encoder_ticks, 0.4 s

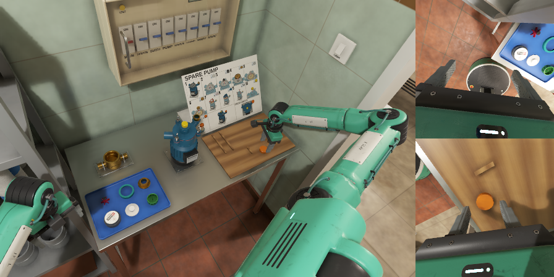R joints 52 103 -80 104 -89 61 129, 350 -657 55, 1 0 -100, 80 -60 1, 58. L joints 86 36 -82 96 -93 96 -120, 608 156 205, 0 0 -100, 0 -100 0, 110. Torso joints 635. Base. Camera 155 158 996, 34 -54 -77, -78 -62 9
2642,3215,1138,3230,1037,2746,3513,58,3027,2453,1119,3145,995,3144,688,110,635,0,0,2048

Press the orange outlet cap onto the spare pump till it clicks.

2634,3205,1130,3222,1032,2731,3516,58,3027,2453,1119,3144,994,3144,687,110,635,0,0,2048
